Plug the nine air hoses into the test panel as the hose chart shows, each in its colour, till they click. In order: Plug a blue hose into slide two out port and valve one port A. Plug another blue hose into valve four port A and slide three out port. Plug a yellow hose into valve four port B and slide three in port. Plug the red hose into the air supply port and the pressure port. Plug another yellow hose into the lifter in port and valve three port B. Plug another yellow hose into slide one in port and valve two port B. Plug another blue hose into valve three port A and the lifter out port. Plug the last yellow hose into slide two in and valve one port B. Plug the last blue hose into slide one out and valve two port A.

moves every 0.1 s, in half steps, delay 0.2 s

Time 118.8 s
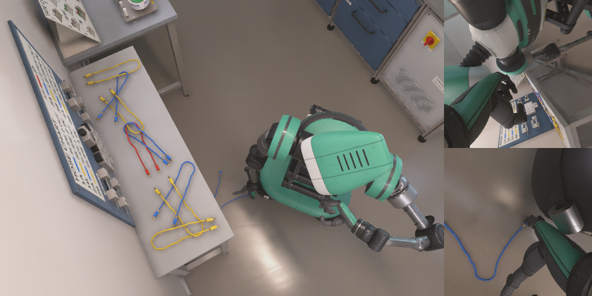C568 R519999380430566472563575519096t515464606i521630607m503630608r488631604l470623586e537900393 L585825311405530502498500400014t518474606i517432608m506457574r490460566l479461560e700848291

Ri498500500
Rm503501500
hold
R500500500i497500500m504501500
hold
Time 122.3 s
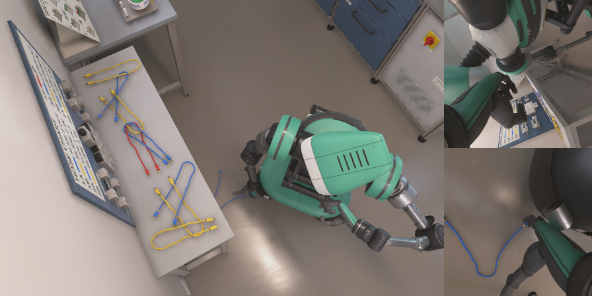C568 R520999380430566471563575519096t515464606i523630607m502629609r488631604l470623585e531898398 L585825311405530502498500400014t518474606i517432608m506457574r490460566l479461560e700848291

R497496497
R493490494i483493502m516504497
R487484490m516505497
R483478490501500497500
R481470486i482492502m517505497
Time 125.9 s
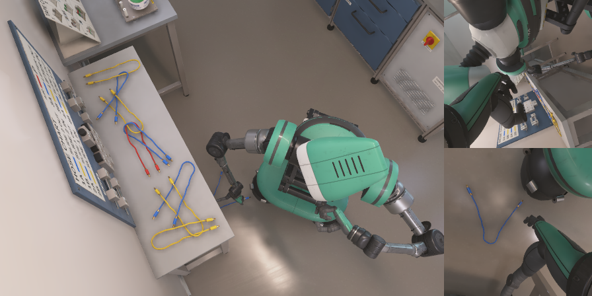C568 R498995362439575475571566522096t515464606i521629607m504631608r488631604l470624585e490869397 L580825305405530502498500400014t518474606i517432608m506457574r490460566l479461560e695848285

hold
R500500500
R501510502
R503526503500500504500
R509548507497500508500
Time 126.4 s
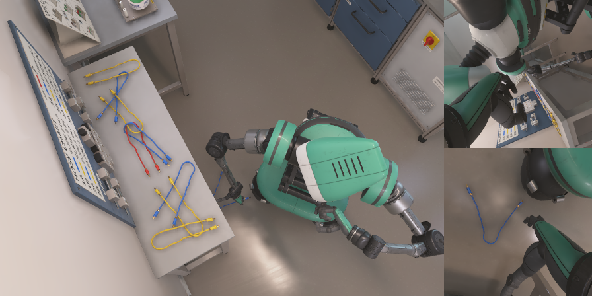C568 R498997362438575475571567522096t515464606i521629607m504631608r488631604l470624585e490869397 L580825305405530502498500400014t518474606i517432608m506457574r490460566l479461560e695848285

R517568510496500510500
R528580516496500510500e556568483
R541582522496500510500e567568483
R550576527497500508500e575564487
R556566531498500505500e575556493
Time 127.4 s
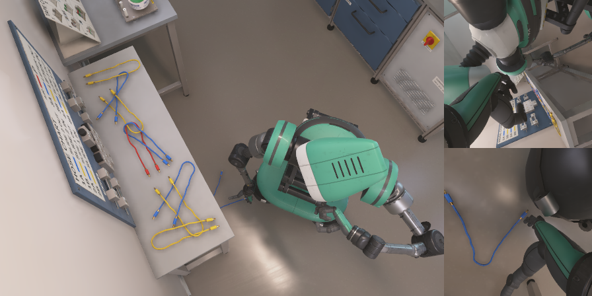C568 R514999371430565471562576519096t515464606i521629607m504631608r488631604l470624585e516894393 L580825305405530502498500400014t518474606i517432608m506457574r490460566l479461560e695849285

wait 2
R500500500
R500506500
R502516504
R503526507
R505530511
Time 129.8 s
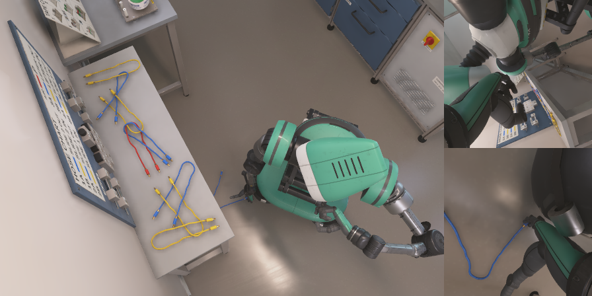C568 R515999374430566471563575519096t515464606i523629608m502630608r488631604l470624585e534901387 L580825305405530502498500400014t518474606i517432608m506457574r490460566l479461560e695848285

Ri497502499m503501500
Ri496502499
R498500496
R497502493498500501500m504501499
R496504491i495501499
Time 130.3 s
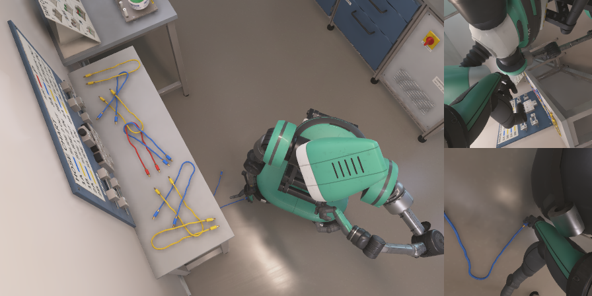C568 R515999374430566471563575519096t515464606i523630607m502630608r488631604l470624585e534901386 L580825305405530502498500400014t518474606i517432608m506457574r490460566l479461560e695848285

R498504494e542506476
R501502502e542506476
R503500507501502502500i493499500m505501501e531504485
R500500506m506503500e513502495
Ri493500499m507504499e506502498
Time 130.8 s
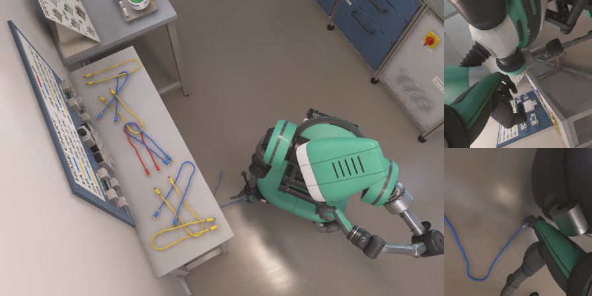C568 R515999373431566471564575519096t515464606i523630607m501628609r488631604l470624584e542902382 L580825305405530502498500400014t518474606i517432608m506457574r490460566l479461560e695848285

Ri493500499
Rm509505499
Rm509506498
R501498502m510506498
R501498497i492501498m510507497
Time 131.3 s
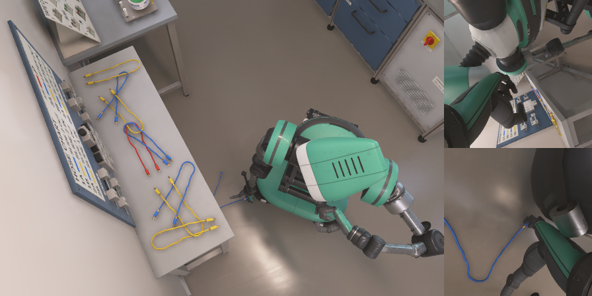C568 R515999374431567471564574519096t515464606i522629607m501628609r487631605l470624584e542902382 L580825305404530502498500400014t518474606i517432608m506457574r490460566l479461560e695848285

R502498495m511507497e507500495
R503498492m512507497e505500496
Rm512507497e506500498
Ri490500499m512507496
Ri489500499
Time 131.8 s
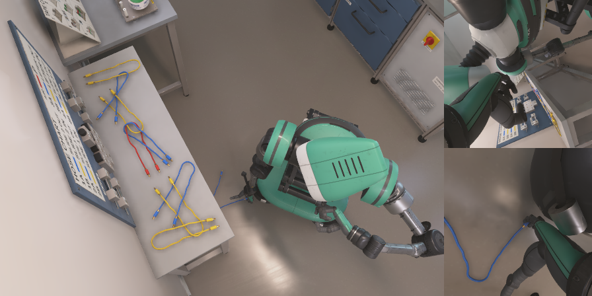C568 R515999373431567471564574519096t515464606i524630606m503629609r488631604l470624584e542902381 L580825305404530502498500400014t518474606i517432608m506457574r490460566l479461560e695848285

Ri488500499m511507496
hold
Ri487500500m512508496
R501500493499500498500i486499500
R501502487499498492500m512508495
R499502483501498487500i485499499e478498498
R497502482501500482500i484497499m512507495e471496497
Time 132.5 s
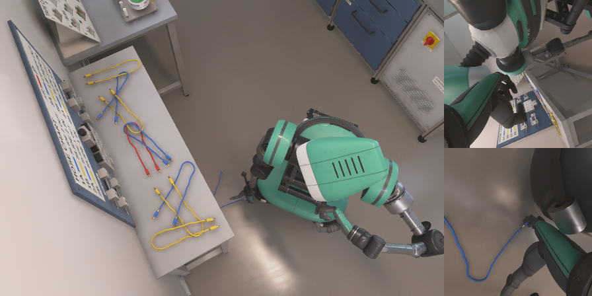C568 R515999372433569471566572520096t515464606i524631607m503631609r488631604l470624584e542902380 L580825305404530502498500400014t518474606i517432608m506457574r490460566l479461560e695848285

R492498486503500477500i484496500e467494494
R489496494507500475500i484494502m513504497e463492494
R485492500508500477500i483493502m513503497
R483492507509500479500i483492503m513502498
R484490509508500482500i482491503
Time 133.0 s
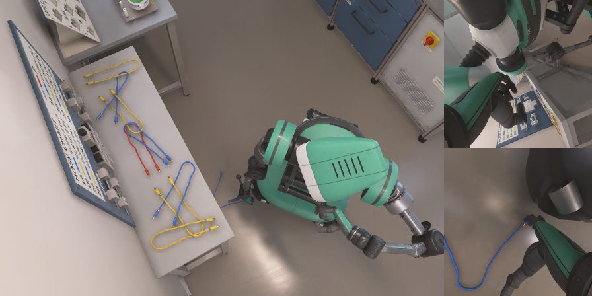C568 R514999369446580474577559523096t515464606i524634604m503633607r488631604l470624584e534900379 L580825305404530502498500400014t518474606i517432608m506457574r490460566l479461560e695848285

R489490509507502486500i482491503m514502498
R492494508i482490503m514502498
hold
Ri481490504m515502498
hold
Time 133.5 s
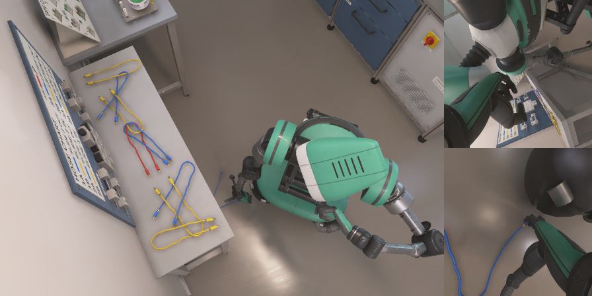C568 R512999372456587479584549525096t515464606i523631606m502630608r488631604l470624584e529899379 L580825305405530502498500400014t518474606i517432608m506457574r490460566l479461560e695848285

Ri481490503
Rm516504497
Ri480490503
R497498499501500497500m517505497
R497494497503500492500i479491502m517505496
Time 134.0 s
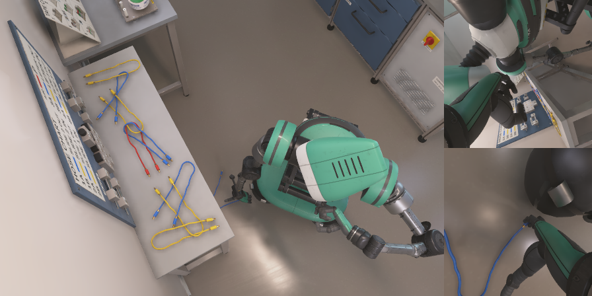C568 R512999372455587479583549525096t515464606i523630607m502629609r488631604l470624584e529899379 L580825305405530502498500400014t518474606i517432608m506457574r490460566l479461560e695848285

R492484497506500482500i479490502
R487472495508498473500m518505496
R482460494511498463500i478490502
R484448492513500458500
R482436492513500458500i477490501m519505495
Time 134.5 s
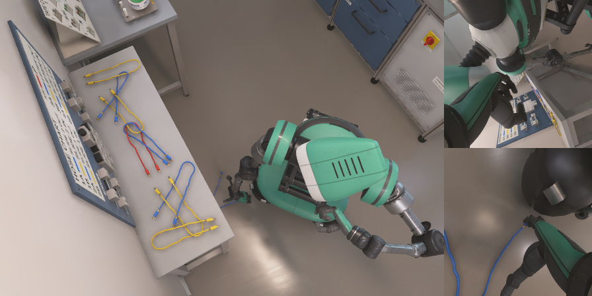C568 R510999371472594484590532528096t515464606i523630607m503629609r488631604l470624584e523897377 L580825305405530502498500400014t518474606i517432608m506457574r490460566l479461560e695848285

R481432495512500461500
R484438498510500466500
R491454499507500475500m519506495
R496472500505500485500m520506495
hold
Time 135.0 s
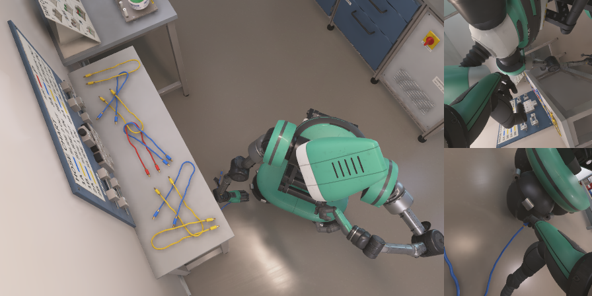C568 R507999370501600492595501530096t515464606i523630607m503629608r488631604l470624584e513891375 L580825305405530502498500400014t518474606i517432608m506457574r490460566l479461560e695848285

hold
Rm521506495
Ri477489502
hold
R499498503500502500500
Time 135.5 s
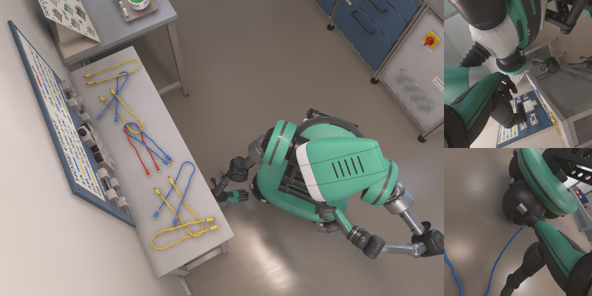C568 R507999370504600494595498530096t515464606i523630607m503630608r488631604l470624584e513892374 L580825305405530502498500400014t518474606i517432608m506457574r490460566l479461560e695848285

R499492509500508496500m522506495
R499480518502516490500m522506494
R498468527505524485500i477489503
R497454529503530481500m523505494
R496438528503538475500
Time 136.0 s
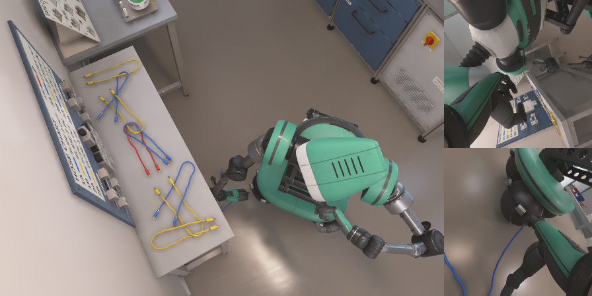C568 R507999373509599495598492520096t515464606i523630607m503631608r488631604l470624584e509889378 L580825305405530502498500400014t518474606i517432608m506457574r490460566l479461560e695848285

R492420523501544471500
R488404513498546468500i477489502
R484390504496546469500e437424558
R482378494493546468500i502505497m494495504e443416556
R479370487492544469500i507509496m485494506
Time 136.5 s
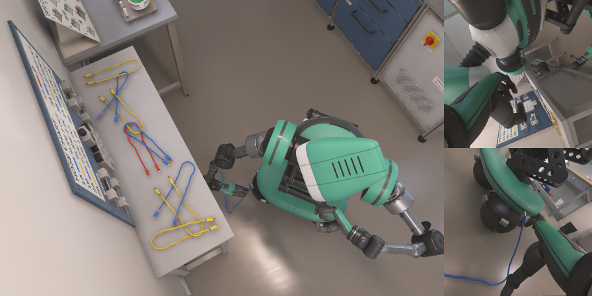C568 R506994378526596489595472488096t515464606i510621611m522637602r488631604l470624584e493875392 L580825305404530502498500400014t518474606i517432608m506457574r490460566l479461560e695848285

R479368481488540470500i508509496m485494506
R480374478487536473500i507507497
R485386478488530477500i506506497m495495503
R487402479490524480500m498498501
R489424485491516484500
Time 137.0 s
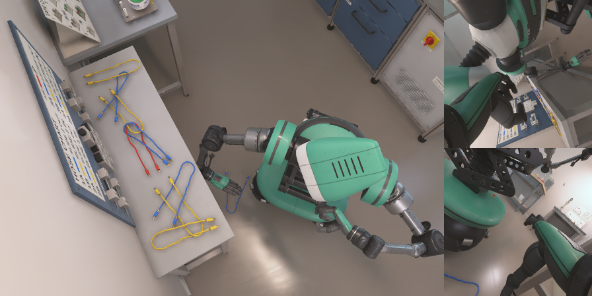C568 R501960372542585469575448459096t515464606i519629608m506631608r488631604l470624584e484853405 L580825305404530502498500400014t518474606i517432608m506457574r490460566l479461560e695848285

R494452490494510490500
R498478494
hold
hold
hold
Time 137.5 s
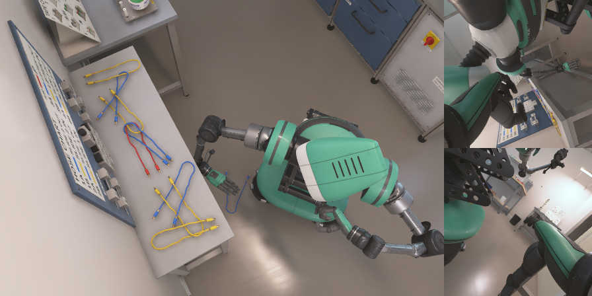C568 R500948370545581462568441455096t515464606i521630607m505631608r488631604l470624584e483846408 L580825305405530502498500400014t518474606i517432608m506457574r490460566l479461560e695848285

hold
R502504499499500503500
R503516497500500506500
R506532493502500514500
R509548490501498523500
R513562488501496530500
R513574490502494536500
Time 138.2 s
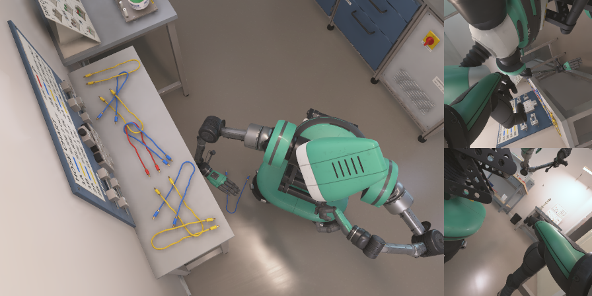C568 R501955368537585462573448455096t515464606i521630607m504631608r488631604l470624584e483848407 L580825305405530502498500400014t518474606i517432608m506457574r490460566l479461560e695848285

R513584490502492542500
R512588493504490546500
R513590495505488550500
R512588497505484554500
R509584501507480558500
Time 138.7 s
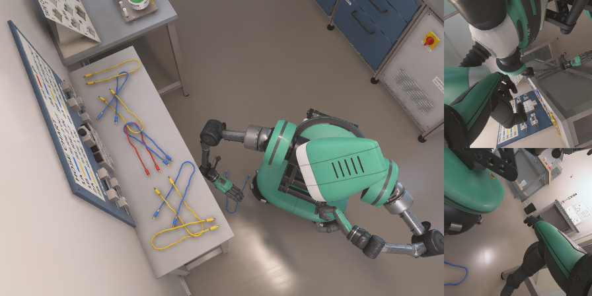C568 R503974366512593466588474460096t515464606i521630607m504631608r488631604l470624584e485855405 L580825305405530502498500400014t518474606i517432608m506457574r490460566l479461560e695848285

R508578503508478557500
R507568506513476557500
R506558508514474555500
R504546509515472552500
R503536512516472550500e514528488
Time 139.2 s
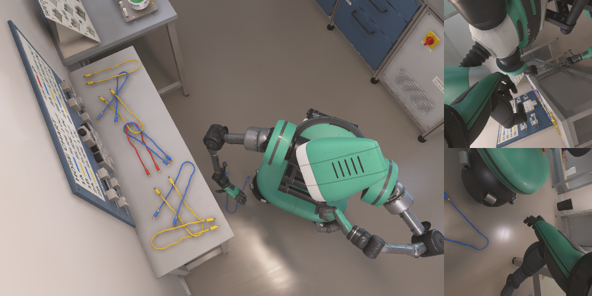C568 R503995367468590471594527481096t515464606i521630607m504631608r488631604l470624584e488863403 L580825305405530502498500400014t518474606i517432608m506457574r490460566l479461560e695848285

R502524510515474548500e514526492
R506514515517474541500e516526496
R504508509517476536500e514522497
R504502509517480530500
R504500509514484524500
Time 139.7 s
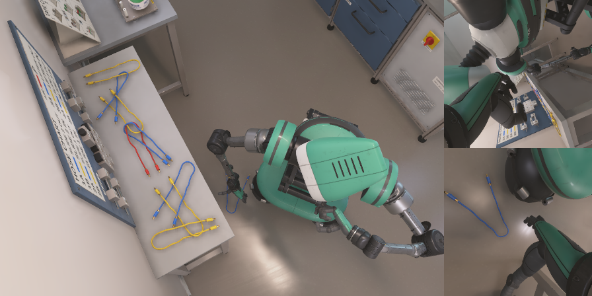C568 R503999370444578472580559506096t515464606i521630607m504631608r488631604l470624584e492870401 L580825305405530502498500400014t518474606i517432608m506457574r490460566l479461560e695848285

R502496506510488520500
R503498503507492512500
R501498502503496507500
hold
hold
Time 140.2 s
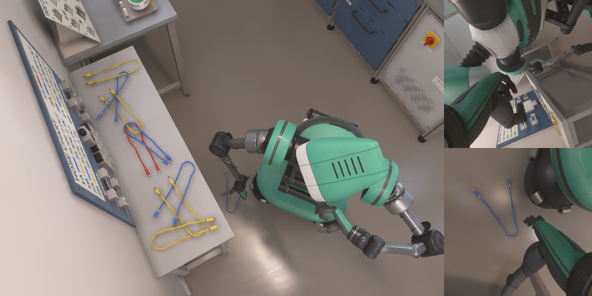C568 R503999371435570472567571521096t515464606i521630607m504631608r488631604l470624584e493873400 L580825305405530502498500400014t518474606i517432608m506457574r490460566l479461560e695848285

hold
B499500501
B493498509
B482496521
B470493535
B459491548
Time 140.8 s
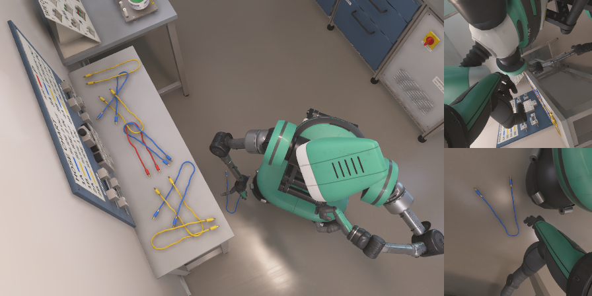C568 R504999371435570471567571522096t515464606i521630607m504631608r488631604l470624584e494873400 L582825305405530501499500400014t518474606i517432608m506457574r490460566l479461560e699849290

B449488560
B442486569
B436483575
B433482580
B431482582
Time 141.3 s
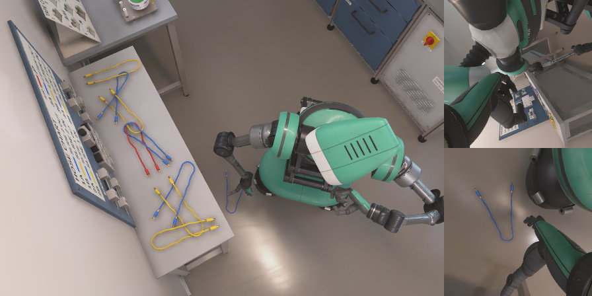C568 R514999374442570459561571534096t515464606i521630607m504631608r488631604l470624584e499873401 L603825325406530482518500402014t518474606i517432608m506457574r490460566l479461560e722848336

B432482581
B434483578
B440484571
B447487563
B456490552
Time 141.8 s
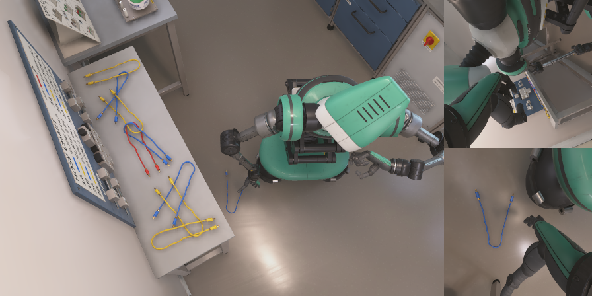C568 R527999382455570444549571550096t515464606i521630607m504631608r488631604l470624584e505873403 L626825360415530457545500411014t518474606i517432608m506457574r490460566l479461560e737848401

B467493540
B479495525
B489497512
B492494509
B486486517
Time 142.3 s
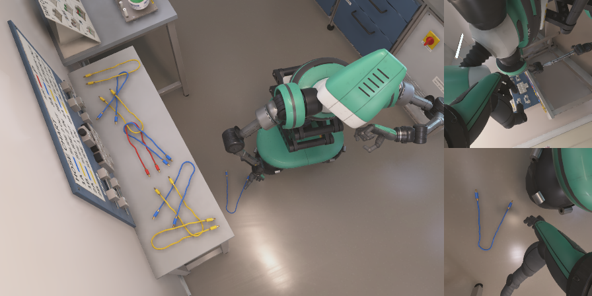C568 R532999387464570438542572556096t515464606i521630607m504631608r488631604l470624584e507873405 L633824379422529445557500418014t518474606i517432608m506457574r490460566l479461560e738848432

B475476530
B467468539
B462463545
B462462546
B464464544
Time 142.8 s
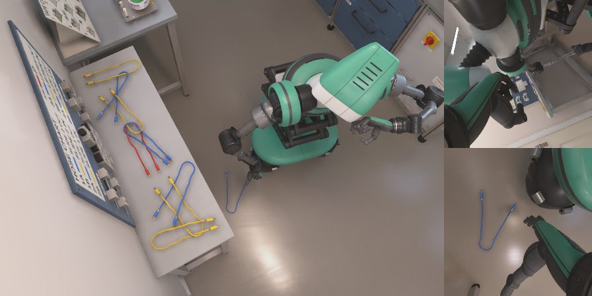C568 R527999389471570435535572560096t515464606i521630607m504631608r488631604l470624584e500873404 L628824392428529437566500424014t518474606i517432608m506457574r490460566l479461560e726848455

B471470537
B479479526
B489490513
hold
hold
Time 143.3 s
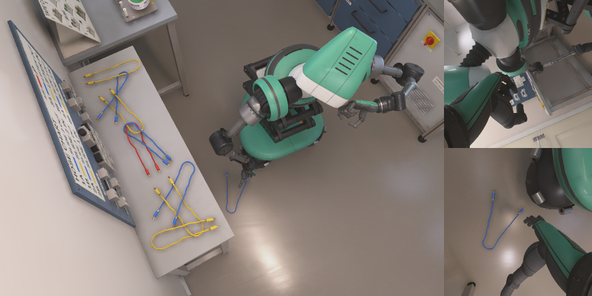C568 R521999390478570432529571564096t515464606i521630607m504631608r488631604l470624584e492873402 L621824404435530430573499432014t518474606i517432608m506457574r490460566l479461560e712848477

hold
hold
hold
hold
hold
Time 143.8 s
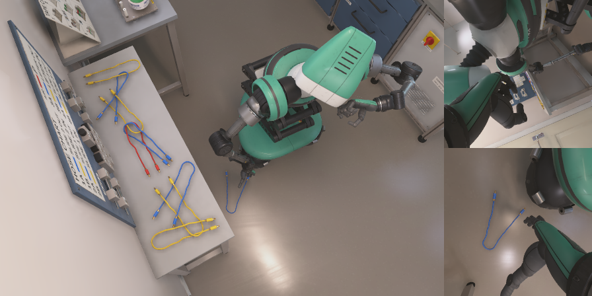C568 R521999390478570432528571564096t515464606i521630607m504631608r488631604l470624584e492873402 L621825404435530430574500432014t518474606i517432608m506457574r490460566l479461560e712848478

B501499500
B505496500
B508493500
B507494500
hold
hold
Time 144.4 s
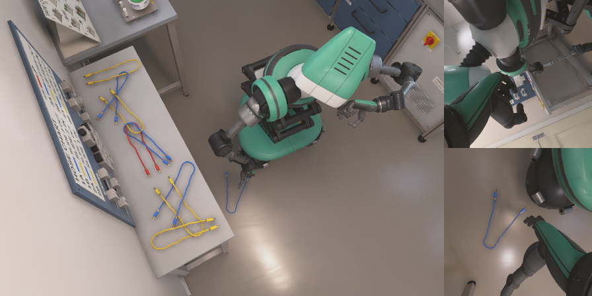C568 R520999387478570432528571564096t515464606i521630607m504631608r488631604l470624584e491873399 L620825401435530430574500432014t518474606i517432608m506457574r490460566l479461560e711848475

hold
hold
hold
hold
hold
